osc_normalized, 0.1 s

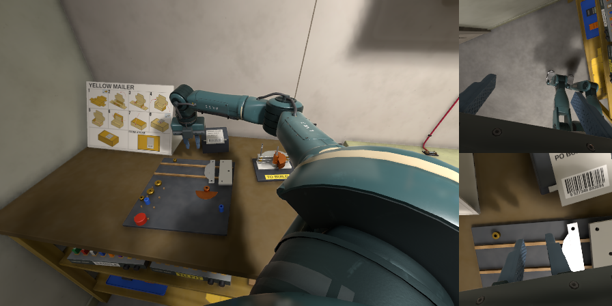R 583 -402 101, 14 -15 -98, -71 -70 0, 29. L 402 420 359, 0 0 -100, 0 -100 0, 110. Base. Head -48 37. Camera 88 -65 499, 53 -59 -60, -74 -67 0

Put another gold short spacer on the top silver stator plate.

[0.105, 0.081, -0.041, -0.007, 0.004, 0.032, 0.47, 0.000, 0.000, 0.000, 0.000, 0.000, 0.000, -1.00, 0.000, 0.000, 0.000, 0.000, 0.000]
